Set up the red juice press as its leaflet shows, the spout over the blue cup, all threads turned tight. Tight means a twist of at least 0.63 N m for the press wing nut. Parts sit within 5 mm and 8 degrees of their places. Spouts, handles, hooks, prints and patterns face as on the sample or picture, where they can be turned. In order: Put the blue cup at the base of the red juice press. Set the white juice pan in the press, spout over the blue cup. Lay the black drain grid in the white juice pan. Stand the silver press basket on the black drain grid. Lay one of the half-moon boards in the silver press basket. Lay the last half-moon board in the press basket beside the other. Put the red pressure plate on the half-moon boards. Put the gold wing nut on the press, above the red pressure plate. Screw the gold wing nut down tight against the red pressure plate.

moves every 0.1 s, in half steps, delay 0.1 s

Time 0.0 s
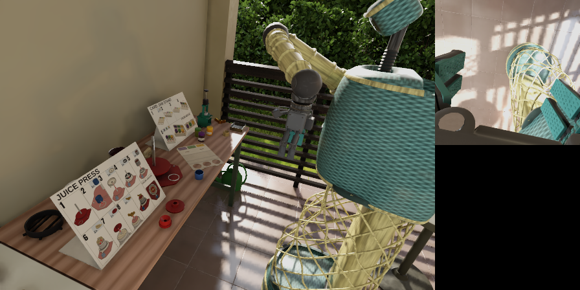C528 R570602434499600500549500587112e567521551

hold
B503500502
B512500509
B523500518
B534501527
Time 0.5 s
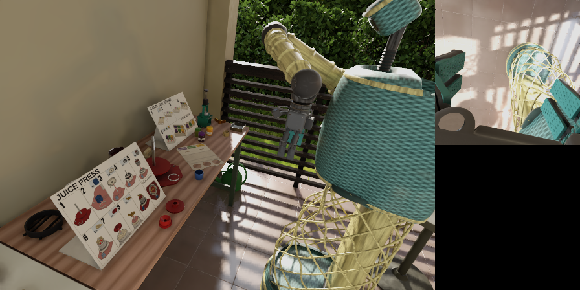C528 R568601433499600500548500588112e564521551

R494502500 B544501535
B552502540
B558502546
B563503549
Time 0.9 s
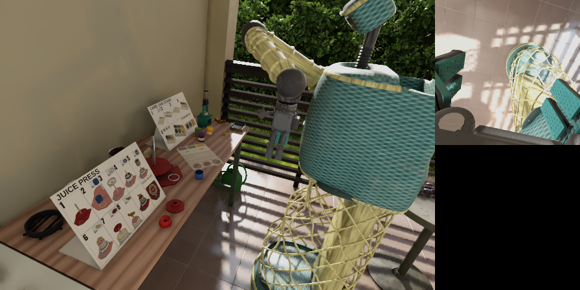C528 R556602431499600500538500593112e542521548

B566503551
B566503550
B563503548
B559503545
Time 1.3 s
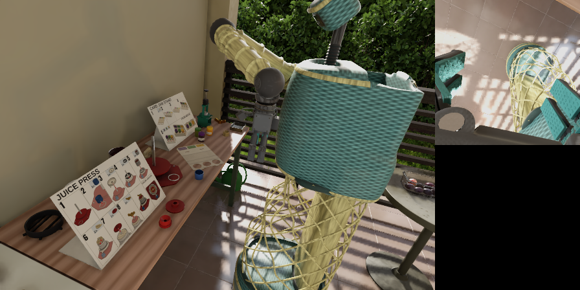C528 R538602426499600500523500597112e508521540

B552502539
B544502532
B534501526
B523501517
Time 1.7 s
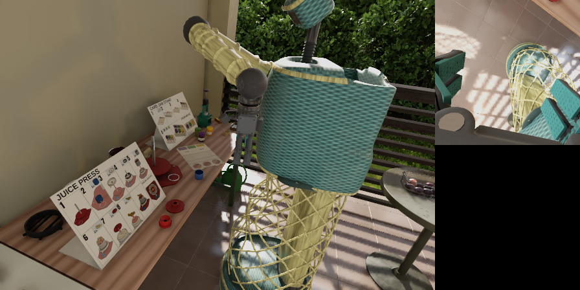C528 R526602421500600500512500599112e481521529

R504498502 B512500508
hold
hold
hold
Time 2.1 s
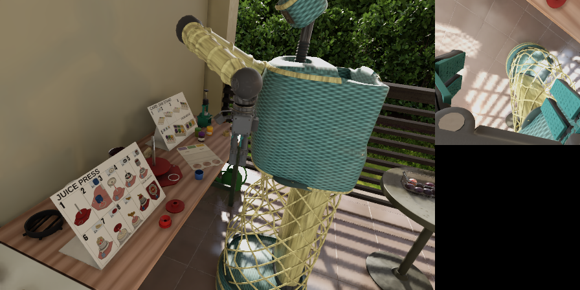C528 R523602420499600500510500600112e473521526

hold
hold
hold
R489508512
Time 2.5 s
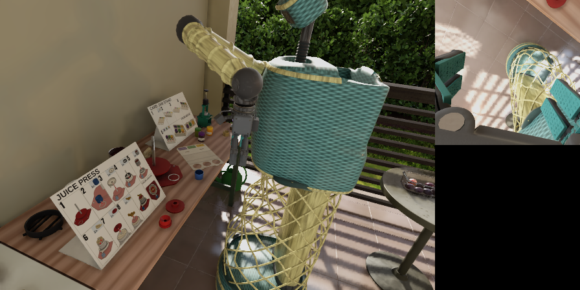C528 R523602420499600500510500600112e473521526

R475520525500500500464
R458536546500498500500
R445548566
R438558579500498500500
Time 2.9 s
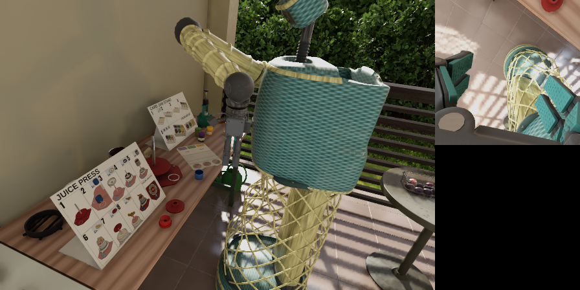C528 R517607427499600500509500600086e471523532

R438562587500498500500
R444564592500496500500
R448566594
R452566598502496500500
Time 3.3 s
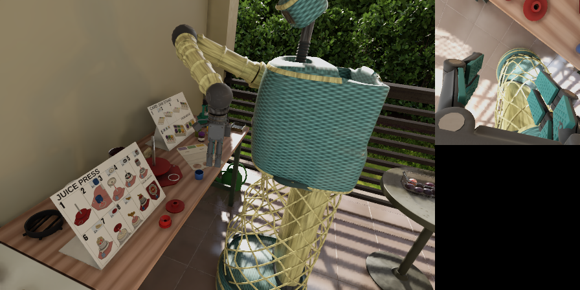C528 R504621446500600499506501600076e465531552

R456566598
R462568598500496500500
R465568601500496500500
R469568603
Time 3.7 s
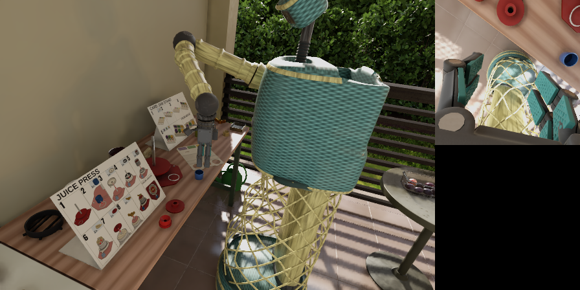C528 R495636467500600499504501600076e462539574

R473570603502496500500
R479570601e514540597
R485570601502496500500e518544597
R489572604
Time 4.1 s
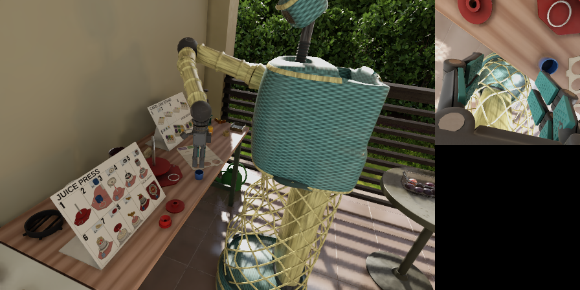C528 R489652490500600500501500600076e465547596

R493574602500498502500
R500574592500498502500
R503568578502498500500e525542565
R504556554502498500500
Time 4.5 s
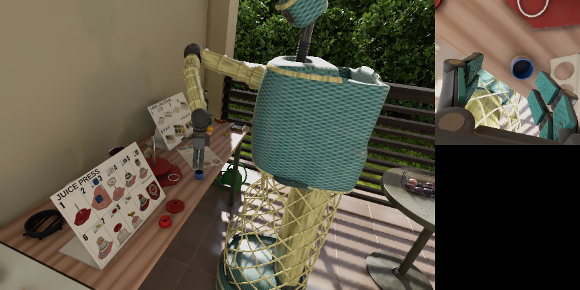C528 R488668511500600499499501600076e471556616

R503540530
R502520510
hold
R500500498
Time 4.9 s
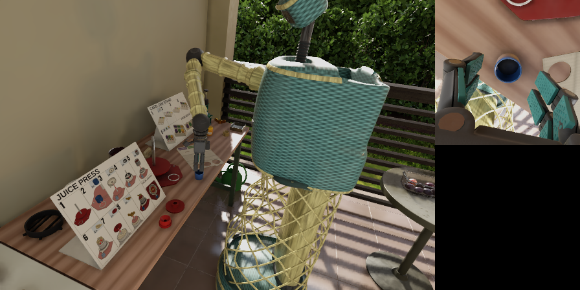C528 R489675517500600500499500600076e473562623

hold
R502502500
R502518500
R504536502
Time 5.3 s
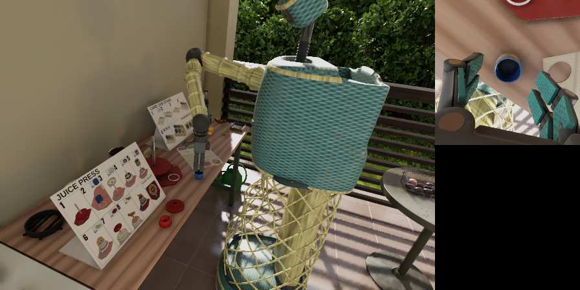C528 R489676517500600500499500600076e473562622

R504552502e492540496
R502560502e492550494
R500552500
R500534500500500500500
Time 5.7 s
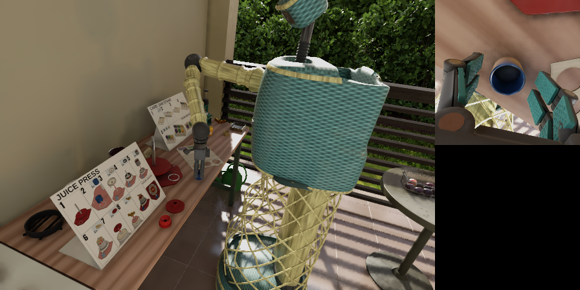C528 R489687518500600500499500600076e471570621

R502516500
hold
hold
hold
hold
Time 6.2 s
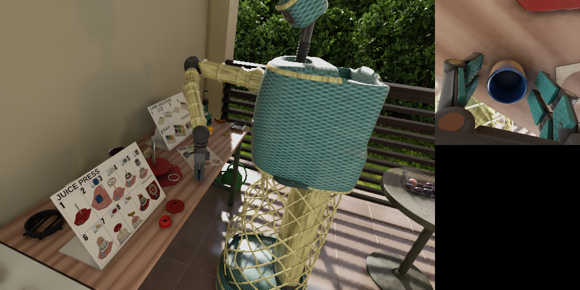C528 R490691518500600500499500600076e471574620

R500500500500500500460
R500500500500500500460
R500500500500500500460
R500500498500500500460
R500500498500500500490
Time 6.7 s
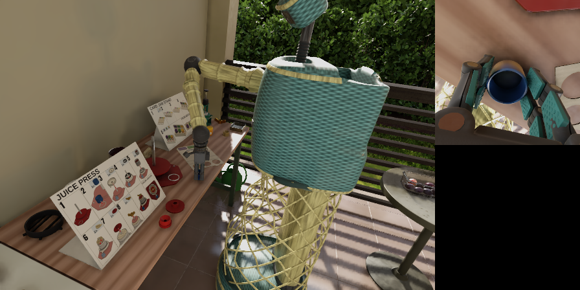C528 R490690518500600500499500600047e471573620

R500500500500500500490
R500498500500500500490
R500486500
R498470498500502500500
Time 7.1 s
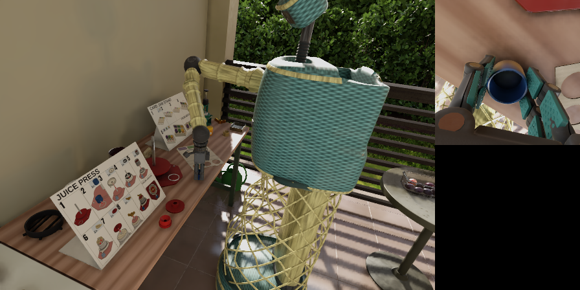C528 R490690518500600500499500600047e471573620

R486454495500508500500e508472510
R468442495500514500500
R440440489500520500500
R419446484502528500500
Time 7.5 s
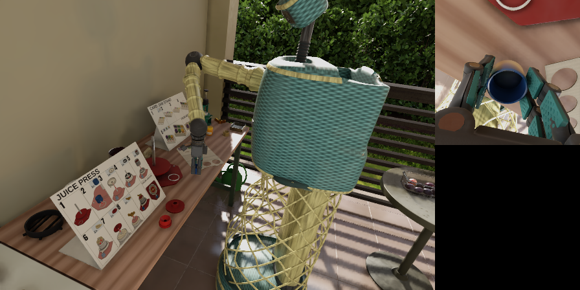C528 R485680517500600500506500600048e472567622

R403458480502532500500e498478492
R401474482500530500500
R417494484500524500500
R437510487500518502500
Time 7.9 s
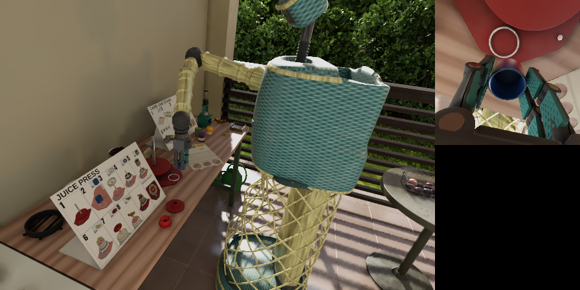C528 R464672513501600500528500596047e472561621

R462522492500510502500
R482526497500506502500
R494518500
hold
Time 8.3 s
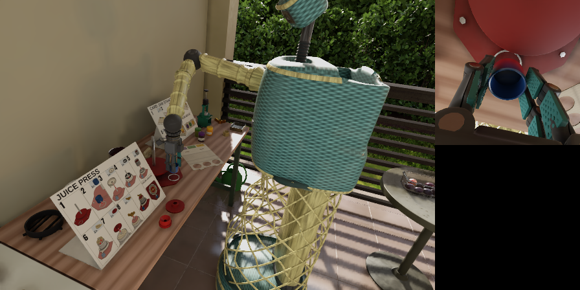C528 R457676512500600500535500594047e470564618

hold
hold
R500512500
R500524500
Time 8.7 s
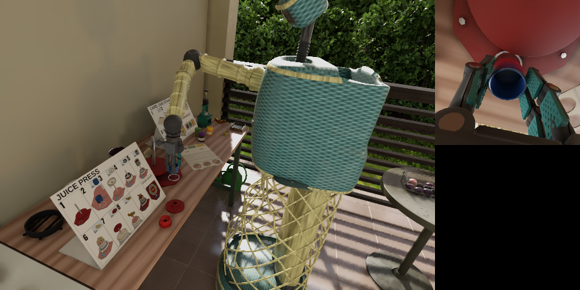C528 R457677512500600500535500594047e470564617

R498532500e496526498
R498532500498500500500
R498528500
R500522500
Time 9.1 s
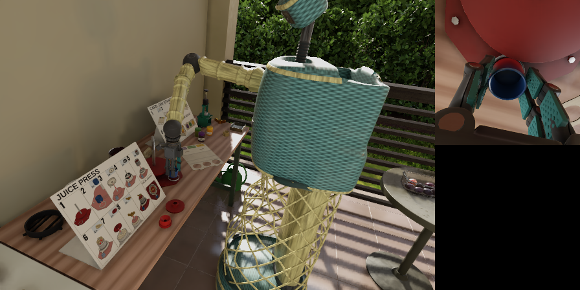C528 R457684512500600500535500594047e469569617

R500518498
R500516498
hold
hold
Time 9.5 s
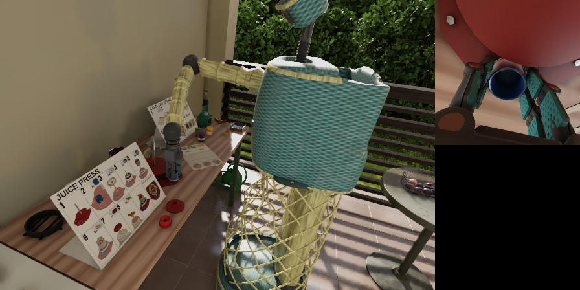C528 R457686512501600499535500594047e469571616

R502500500
R502492500500500500500
R502490500500500494500
R502494500499500488500
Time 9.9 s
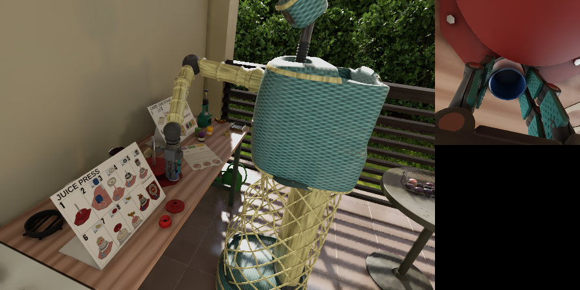C528 R457686512501600499535500594047e469571617

R502502498498500490500
R500506500
R502506500
R502504500
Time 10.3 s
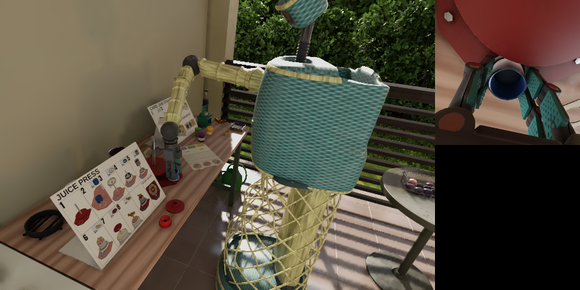C528 R457686512507600499535499594047e469572617

hold
R500502498
hold
R500500500
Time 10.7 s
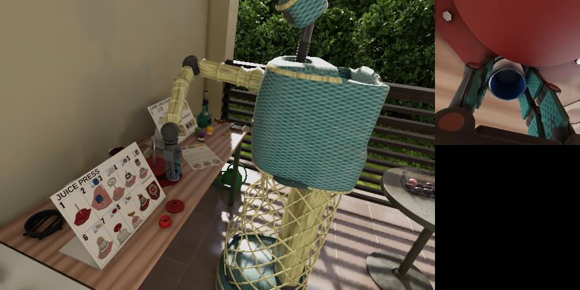C528 R457687512506600499535499594047e469572617

hold
hold
R500500500500500500519
hold
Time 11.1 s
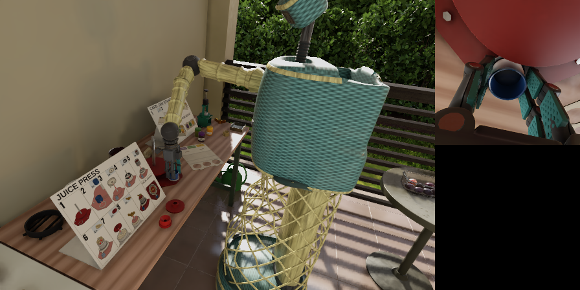C528 R457687512506600499535499594047e469572617

hold
hold
R502490498
R502472498
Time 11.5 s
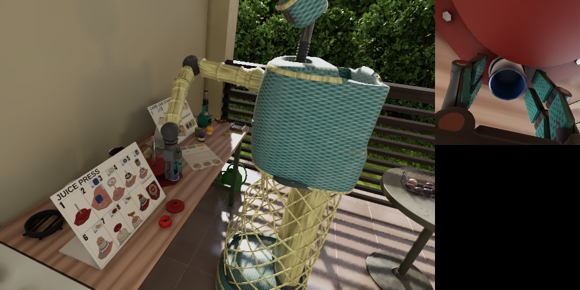C528 R457687512507600499535499594066e469572617

R500446500500500500464
R498418500e513454517
R494394498e515442513
R488380495502498502500e517432513
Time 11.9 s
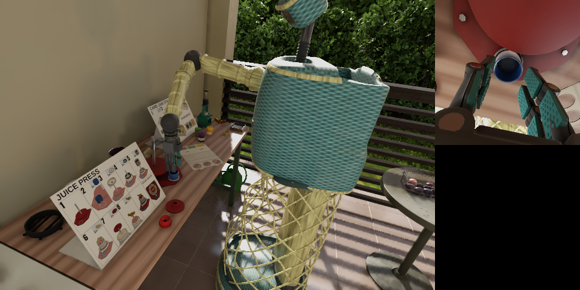C528 R457673512506600498535499594033e471565619

R480376493
R472378491500496500500
R456382488500496500500
R443388483502496502500
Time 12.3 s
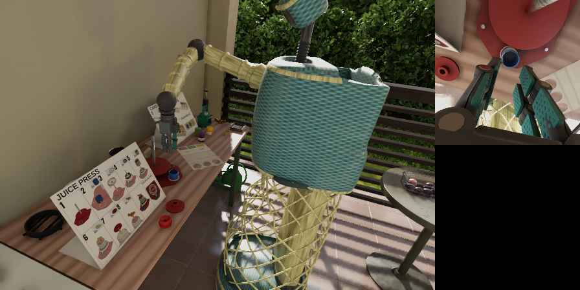C528 R452646510505600499533500594030e475551621

R427400477
R411416472500498502500
R397434471500496502500
R387450469500496504500
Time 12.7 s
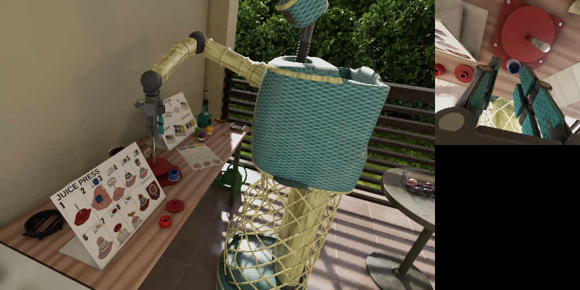C528 R435626506504600499531500595030e475541616

R381466467
R379482465502496504500
R377494465
R375500464500498504500
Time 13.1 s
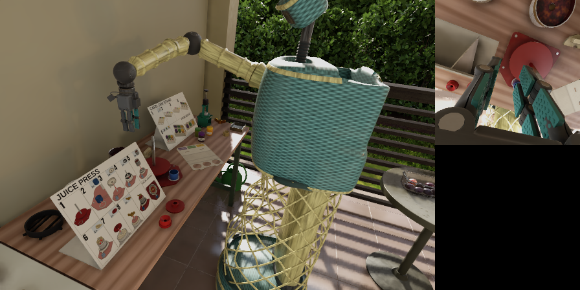C528 R410619499503600500528499596030e469541603

R379506465500498504500
R389512467500498506500
R409514474500498506500
R435512483
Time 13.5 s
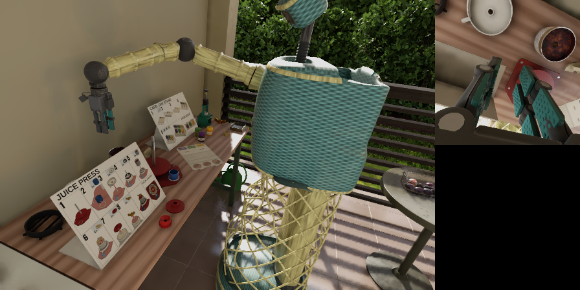C528 R385620492502600500527500596030e462547585

R462508490
hold
R498502500
hold
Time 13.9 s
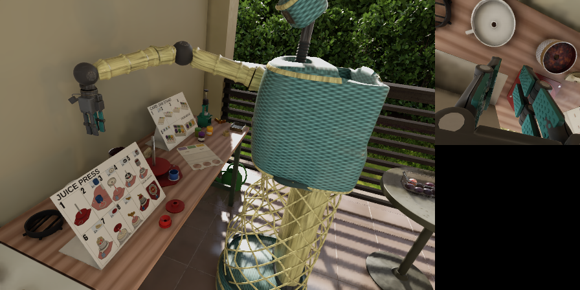C528 R378621490501600500526500596030e460551577

hold
hold
R490512500500502500500
R480528499500506500500
R474558499500514500500
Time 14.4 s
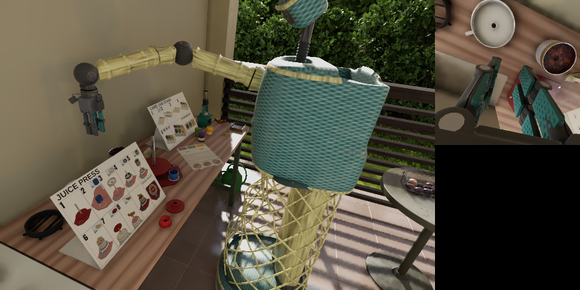C528 R377622490500600500527500596030e459551576

R476584499500522500500
R482606499500528500500
R488614499500532502500
R492618502500534502500
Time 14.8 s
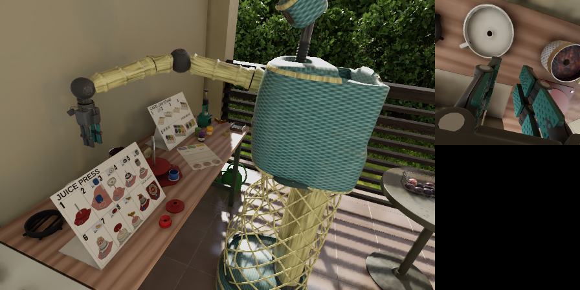C528 R372639490501600500541500591030e457561572

R496618502500534502500
R498612500500530500500
R500598498500524500500
R500570500500516502500
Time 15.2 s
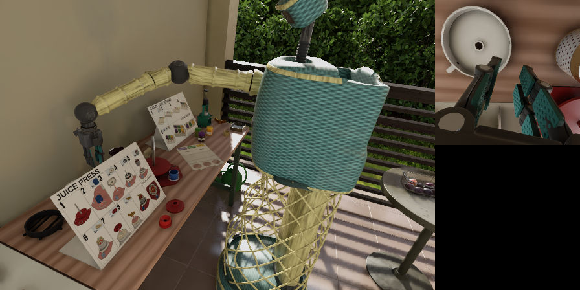C528 R371664490500600500562500579030e456574569

R500544500500510502500
R502522500
hold
hold
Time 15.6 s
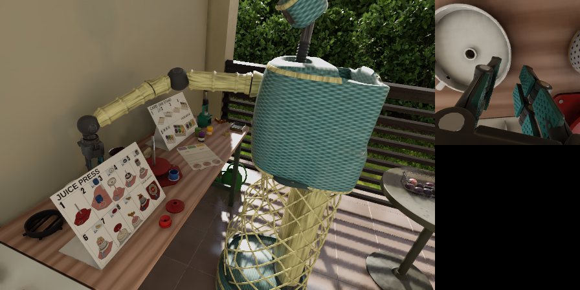C528 R371676490500600500568500573030e455581567

hold
hold
hold
R502516498500504500500
R502534498500506500500
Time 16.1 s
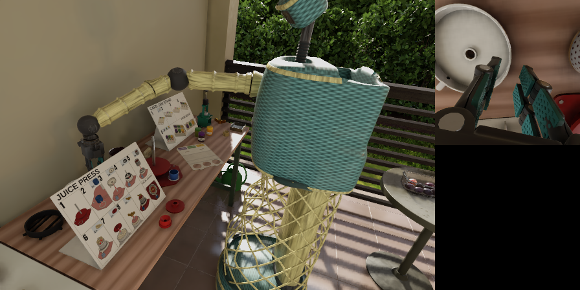C528 R371676490500600500569500573030e455581567

R504552498500504500500
R502558498500504500500
R502550498
R500534498
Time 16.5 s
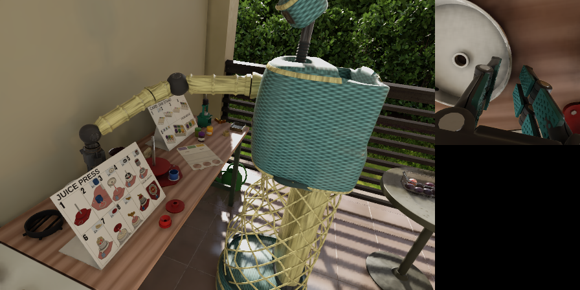C528 R372687490500600500571500570030e455587565

R500514500
hold
hold
hold
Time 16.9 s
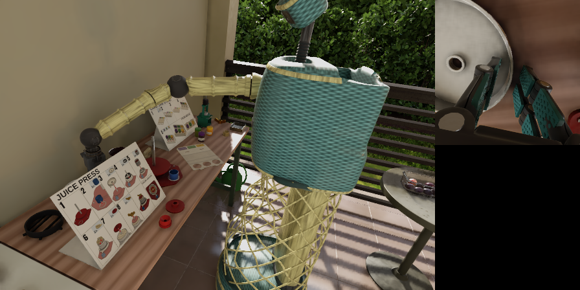C528 R372690490500600500571500570030e456590564

R500500500500500500470
hold
hold
hold
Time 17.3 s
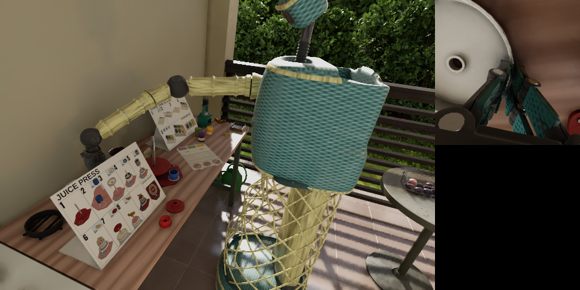C528 R371690490500600500571500570007e456590564

R500496500
R500482500
R502462500500498500500
R504430502500494500500
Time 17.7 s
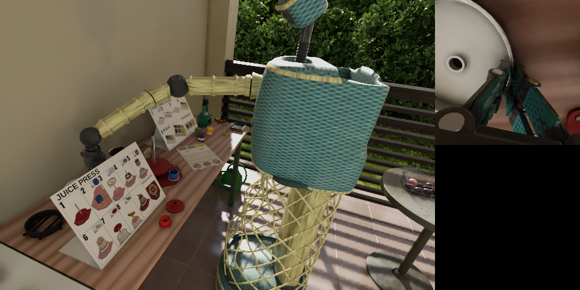C528 R372688490500600500571500570007e456589564

R506402506500490502500
R511384515498486502500
R519378521498482500500
R527376527500480498500
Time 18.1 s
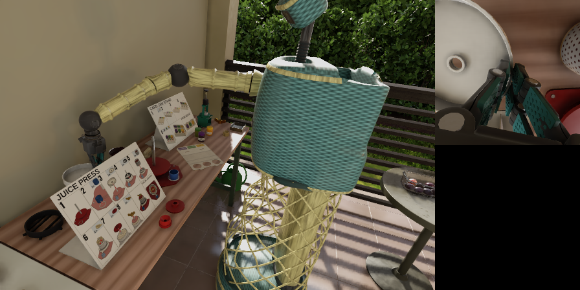C528 R373667492499600500565500576007e456577571

R535378530500480500500
R543380532498480500500
R549382534498478498500
R554386536500476498500
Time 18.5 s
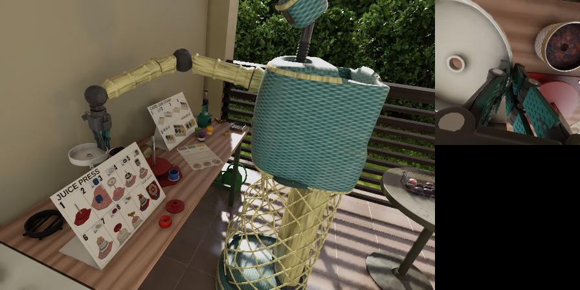C528 R381642498499600500552500585007e459560584

R559390535500476500500
R565392533498476500500
R573396531498474498500
R579400530498474498500
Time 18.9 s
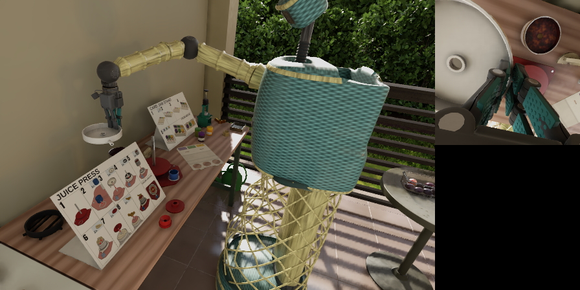C528 R394618506499600500536500593007e466546599

R585404526500476498500
R593412518500476498500
R604424513498476498500
R608446507498476498500
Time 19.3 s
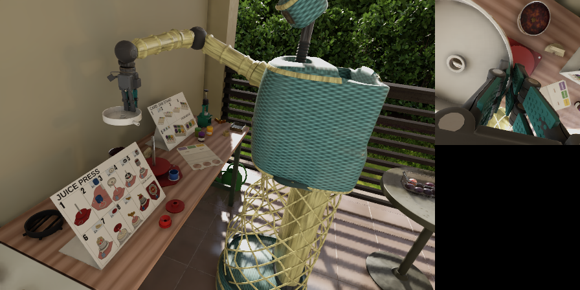C528 R413599511499600500517500598007e475534611

R608472501500478498500
R598512492500480498500
R583546486498482498500
R565584485498482498500
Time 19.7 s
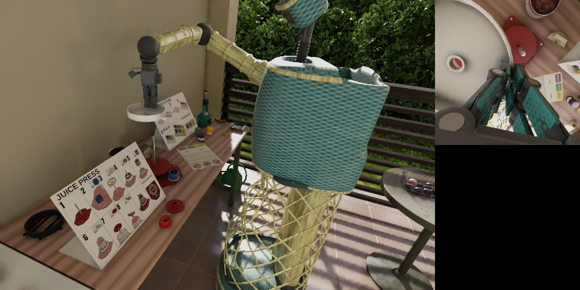C528 R435597510499600500502500600007e482530620

R547608486498482498500
R528614491498484498500
R516604495498486498500
R510578496498490500500
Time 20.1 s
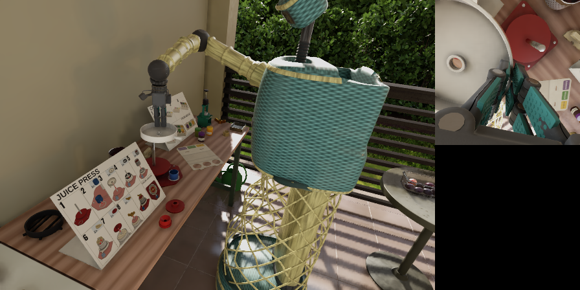C528 R444619508500600500489500599007e479538621

R504550498498494500500
R502522498
R502506498
hold
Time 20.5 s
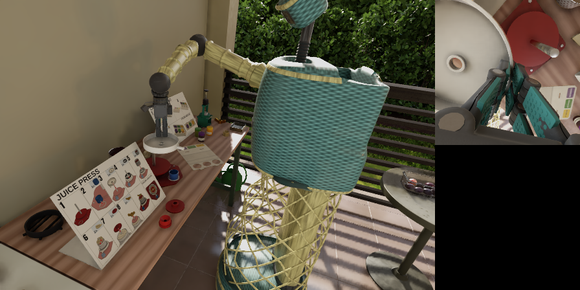C528 R445629508500600500485500599007e476544620

R500498500498500500500
R498498502
R491498516
R483498533498500500500
R470498555
